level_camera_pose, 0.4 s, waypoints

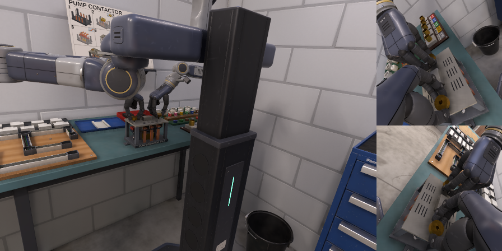R -114 266 949, 0 100 0, -81 1 -58, 20, tips 15 29 124, 24 63 125, 6 63 125, -10 42 56, -22 42 51. L -209 268 871, 0 100 0, -72 0 -70, 19, tips 14 -29 124, 24 -63 126, 6 -63 125, -10 -43 56, -22 -42 51. Base. Camera 390, 3 31 95, 100 -9 0
R472566487500600500419501442020t500500500i500500500m500500500r500500500l500500500 L448567468500600500428500430019t500500500i500500500m500500500r500500500l500500500 B500500500

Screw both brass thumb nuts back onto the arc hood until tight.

R472568487500600500402500479005t502519494i498489497m500490496r500499501 L448568468500600500406500466004t502479494i498512496m500509496l500501501
